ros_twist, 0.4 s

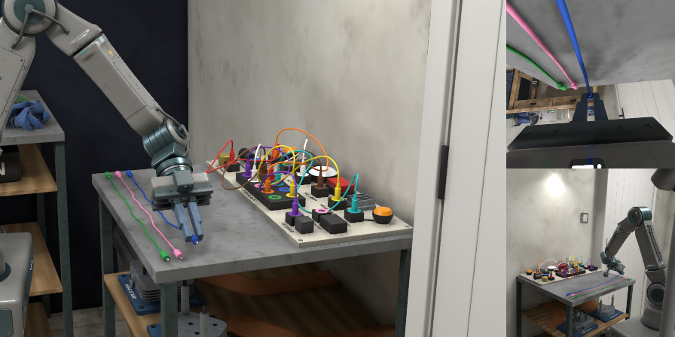R 484 -168 40, 15 -81 -57, 98 18 1, 11. Base. Camera 314 -1588 606, 18 94 -29, 98 -19 2

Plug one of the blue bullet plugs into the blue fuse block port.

twist: {linear: {x: 0.111, y: 0.049, z: 0.191}, angular: {x: 0.90, y: 0.18, z: -0.02}}
gripper: {position: 0.000}
cmd_vel: {linear: {x: 0.000, y: 0.000}, angular: {z: 0.000}}
